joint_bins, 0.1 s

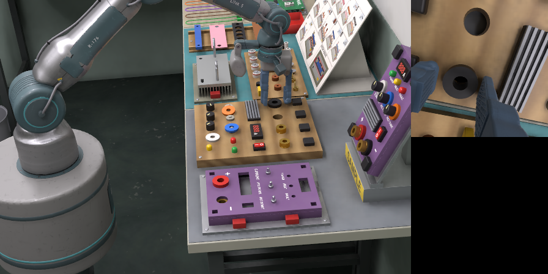R joints -2 45 79 1 60 -71, 661 30 842, -8 2 -100, -95 29 8, 47. Torso joints 87. Base. Camera 1 -1546 1827, 24 81 -54, 94 -33 -7

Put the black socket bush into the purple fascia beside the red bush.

128 129 128 128 128 128 134 128 128 128 128
